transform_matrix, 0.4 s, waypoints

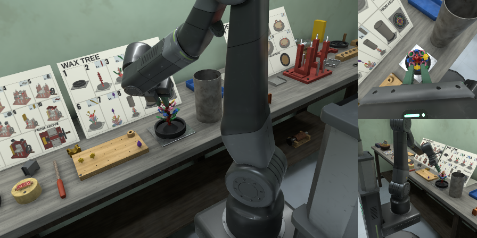R 461 53 144, 35 -35 -87, -69 -72 1, 17. Base. Camera -280 338 584, 76 -35 -54, -47 -88 -10
matrix: 0.631 -0.691 0.353 0.461 -0.596 -0.723 -0.349 0.053 0.497 0.010 -0.868 0.144; gripper: 0.017
base: 0.000 0.000 0.000

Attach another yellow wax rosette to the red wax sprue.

matrix: 0.630 -0.691 0.354 0.464 -0.596 -0.723 -0.349 0.049 0.497 0.009 -0.868 0.137; gripper: 0.000
